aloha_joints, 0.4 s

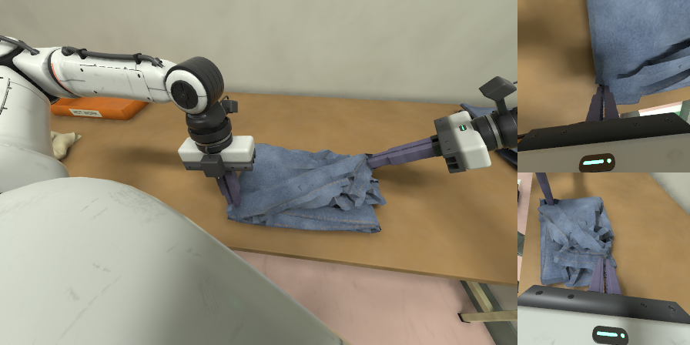R joints 86 27 -78 66 121 -74 -61, 559 -15 880, -8 70 -71, 99 11 0, 4. L joints 115 72 -105 140 105 -83 95, 288 225 829, 0 -13 -99, 47 -88 11, 4. Torso joints 216. Base. Head 35 48. Camera 135 45 1183, 55 38 -74, 57 -82 0
[2.004, 1.250, -1.835, 2.451, 1.825, -1.442, 1.662, 0.03, 1.502, 0.473, -1.361, 1.159, 2.115, -1.296, -1.058, 0.03, 0.216, 0.000, 0.000, 0.000, 0.611, 0.837]

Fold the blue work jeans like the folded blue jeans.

[2.003, 1.251, -1.837, 2.452, 1.824, -1.444, 1.661, 0.24, 1.503, 0.475, -1.361, 1.161, 2.113, -1.292, -1.056, 0.02, 0.216, 0.000, 0.000, 0.000, 0.611, 0.837]
